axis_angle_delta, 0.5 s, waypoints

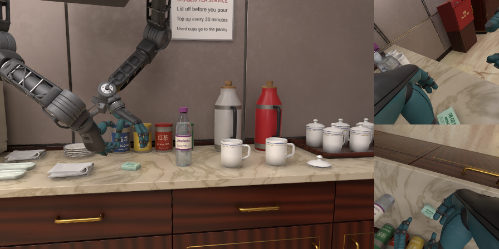R 129 58 153, -80 59 0, 0 0 -100, 48, tips 14 15 124, 21 78 125, 4 78 125, -13 78 122. L 18 134 95, 13 -4 -99, -60 -80 -5, 83, tips 15 3 124, 21 -96 125, 4 -96 125, -13 -96 121. Base. Camera 1098 -53 317, -93 35 -14, 36 93 0

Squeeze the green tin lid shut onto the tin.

right position: 0.0 0.0 0.0; gripper: 4.8; thumb: 0.0 -0.1 0.0; index: 0.0 0.0 0.0; middle: 0.0 0.0 0.0; ring: 0.0 0.0 0.0
left position: 0.0 0.0 2.1; rotation: 0.19 -0.97 0.17 0.2; gripper: 8.4; thumb: 0.0 0.0 0.0; index: 0.0 -0.1 0.0; middle: 0.0 0.0 0.0; ring: 0.0 0.0 0.0
base: 0.0 0.0 0.0
